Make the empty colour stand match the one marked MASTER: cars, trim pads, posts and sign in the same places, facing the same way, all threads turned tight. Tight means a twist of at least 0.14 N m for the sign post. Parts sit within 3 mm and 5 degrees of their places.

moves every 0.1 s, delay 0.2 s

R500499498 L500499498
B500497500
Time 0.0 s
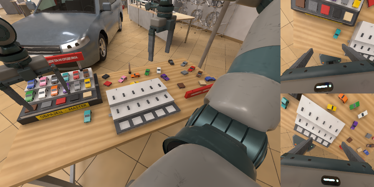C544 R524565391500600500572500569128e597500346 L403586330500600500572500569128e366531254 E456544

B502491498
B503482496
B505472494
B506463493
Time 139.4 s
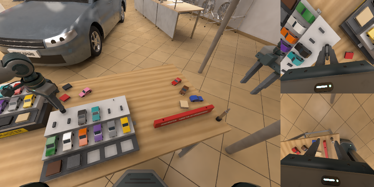C548 R628592342499600500499500400064e659547267 L390622336500600500408500539015e335552271 E500548

L500499499
hold
hold
hold
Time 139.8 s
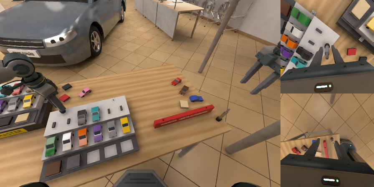C548 R628592342499600500499500400064e659547266 L390622336500600500413500549038e336552270 E500548

hold
R496505496500498499492
R492511491500495499500
R485522483500491499500
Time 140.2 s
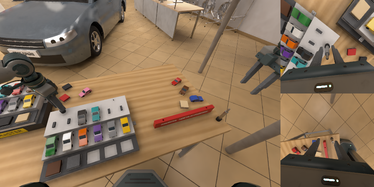C548 R628592342499600500499500400064e659547266 L390622336500600500413500549038e335552271 E500548

R479530477500487499500
R474537473500485500500
R473538472500484500500
R476533475500487501500
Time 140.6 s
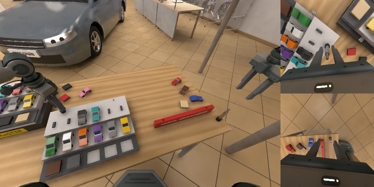C548 R623599337501600500509500400056e660549264 L390622336500600500413500548038e335552271 E500548

R481525481500490501500
R488514488500494501500
hold
R498502497
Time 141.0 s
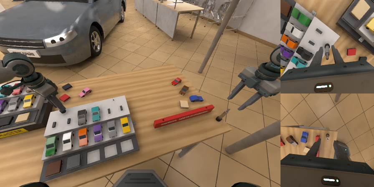C548 R616610331500600500523500403056e661551260 L390622336500600500413500548038e336552271 E500548

hold
hold
hold
R500508499
R500519500
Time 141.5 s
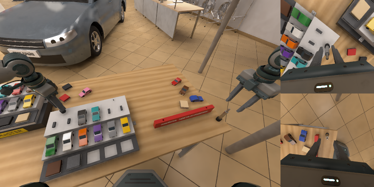C548 R615611330500600500525500403056e661552259 L390622336500600500413500548038e336552271 E500548

R500534500
R500545499
R501553499
R501555499
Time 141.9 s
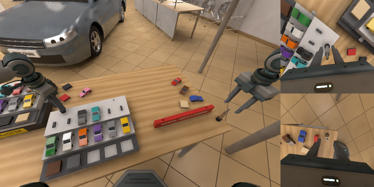C548 R615616330500600500525500403056e662553259 L390622336500600500413500548038e336552271 E500548

R500548499
R500538499
R500523499
R500512499
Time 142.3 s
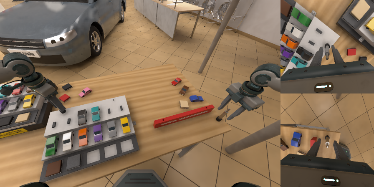C548 R615633330500600500525500403056e661556259 L390622336500600500413500548038e336552271 E500548

hold
hold
hold
hold
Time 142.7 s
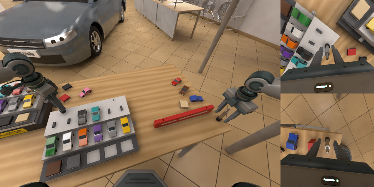C548 R615639330500600500525500403056e661558260 L390622336500600500413500548038e336552271 E500548

R500499499500499500460
R500499499500499500460
R500499499500500500462
hold
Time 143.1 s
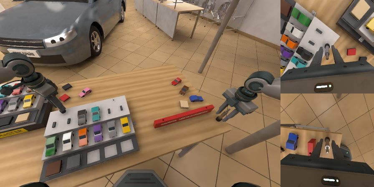C548 R615639330500600500525500403023e661558260 L390622336500600500413500548038e336552271 E500548

hold
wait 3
R498489499500498499500
R493478499500495499500e500494504
R478467498500487500500e497493512
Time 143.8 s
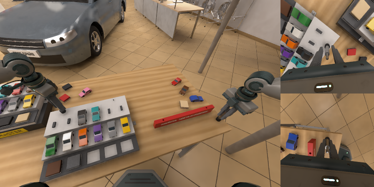C548 R615639330500600500525500403015e661558260 L390622336500600500413500548038e336552271 E500548

R460461497500477500500e494493523
R441459497500465500500e488493539
R427460498500456500500
R419467501499450500500
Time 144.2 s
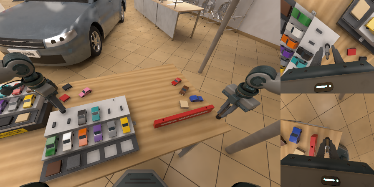C548 R609631330500600500536500407015e660556262 L390622336500600500413500548038e335552271 E500548

R414476503499448500500
R413485507499447500500
R413490510500446501500
R413493513500446501500e442501578
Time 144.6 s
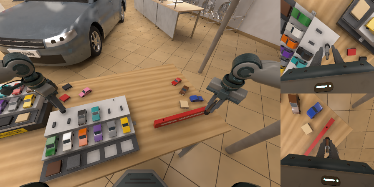C548 R586620330501600500577499436015e654555281 L390622336500600500413500548038e336552271 E500548

R413494515500446501500
R413495516500446500500
R414495517500446500500
R414495517500446501500 L500499499
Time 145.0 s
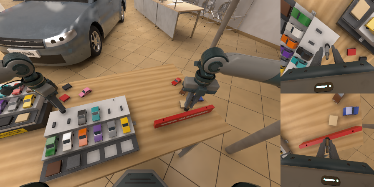C548 R558617335501600500599499490015e637555306 L390622336500600500413500548038e336552270 E500548

R414494517500446501500
R414494517500446501500e418495545
R414494517501446501500
R414495516501446501500
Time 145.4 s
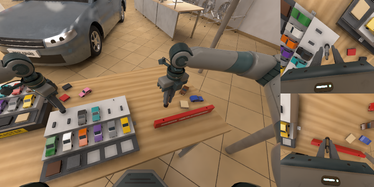C548 R531616341501600499588499547015e613556326 L390622335500600500413500548038e336552270 E500548

R414495516501446502500
R414495515500447501500
R414494515500447501500
R414494514501447501500
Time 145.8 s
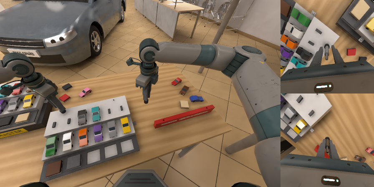C548 R504615347501600499546500589015e587554337 L391622335500600500413500548038e336552270 E500548

R416495513501447502500
R424499511501452502500e424495499
R436503510501459502500
R455512507501471501500
